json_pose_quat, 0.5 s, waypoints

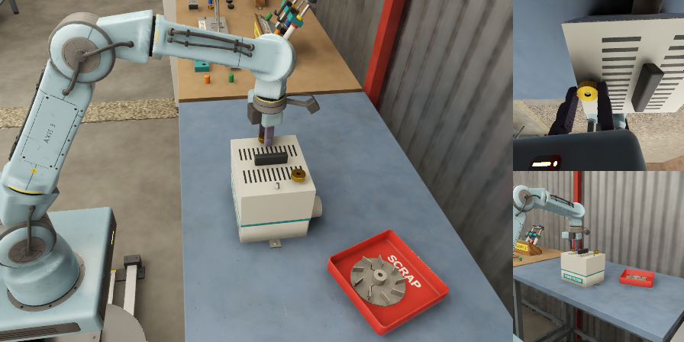R 583 102 164, 0 0 -100, 19 -98 0, 29. Base. Camera 437 -581 715, 13 72 -68, 99 -15 3
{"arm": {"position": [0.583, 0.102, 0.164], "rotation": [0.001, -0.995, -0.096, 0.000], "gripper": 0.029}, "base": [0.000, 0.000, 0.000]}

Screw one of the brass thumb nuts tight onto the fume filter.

{"arm": {"position": [0.580, 0.101, 0.163], "rotation": [0.001, -1.000, 0.029, -0.001], "gripper": 0.000}}
